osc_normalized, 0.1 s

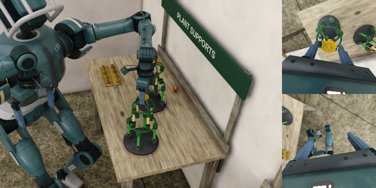R 300 -198 1060, 0 0 -100, 0 -100 0, 110. L 438 225 925, 0 1 -100, -39 92 1, 60. Base. Camera 979 -611 1740, -43 65 -63, 81 58 4

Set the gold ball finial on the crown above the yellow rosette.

[0.000, 0.000, 0.000, 0.000, 0.000, 0.000, -1.00, 0.000, 0.000, 0.000, 0.000, 0.000, 0.000, -0.12, 0.000, 0.000, 0.000]
